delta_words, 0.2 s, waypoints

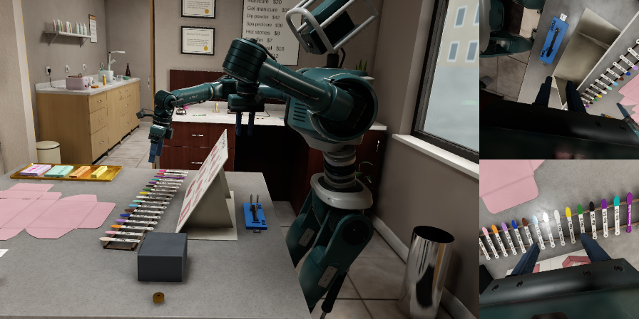R -289 368 1277, -19 98 2, 4 -1 100, 81. L 28 241 1181, -1 99 11, -96 2 -26, 28. Base. Camera 547, 1 28 96, 100 -5 0

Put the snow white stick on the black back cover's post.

R left 1 down 53 away 1 tipaway 0 close 40 L left 49 up 10 near 35 tipnear 3 cw 15
